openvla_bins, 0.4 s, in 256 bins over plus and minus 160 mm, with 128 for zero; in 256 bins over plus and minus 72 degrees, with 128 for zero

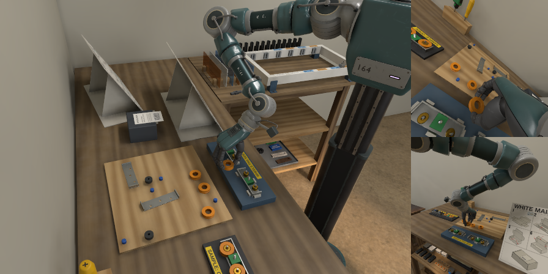R 77 86 993, -4 80 60, -94 18 -30, 33, tips 15 23 124, 24 71 126, 6 71 125, -9 41 58, -21 40 52. Base. Camera 754, 4 -80 -60

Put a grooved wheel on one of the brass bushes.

185 156 103 128 128 128 48 128 128 128 128 128 128 128 128 128 127 128 127 127 129 127 128 128 128
